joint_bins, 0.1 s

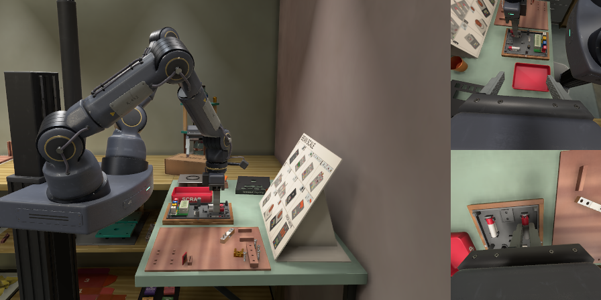R joints -25 62 13 96 -43 44 58, 406 66 37, 0 0 -100, 20 -98 0, 13. L joints 29 16 -25 118 31 66 -151, 296 317 159, 14 -69 -71, -98 -20 0, 90. Torso joints 569. Base. Camera 616 -1023 443, -16 97 -19, 99 17 1

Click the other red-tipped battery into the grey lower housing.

128 129 127 128 127 127 128 0 128 128 128 128 128 128 128 209 128 128 128 128
